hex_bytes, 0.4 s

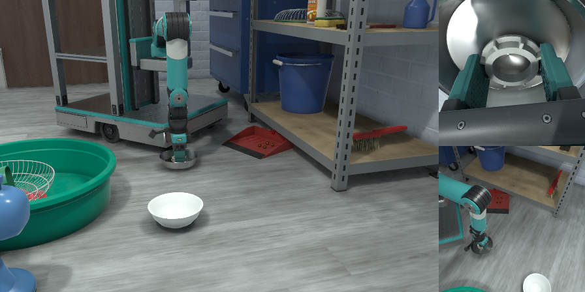R -158 571 1464, 0 100 0, -18 0 98, 56. Camera 607, 0 34 94, 100 0 0

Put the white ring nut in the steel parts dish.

8007FE84280080080038A
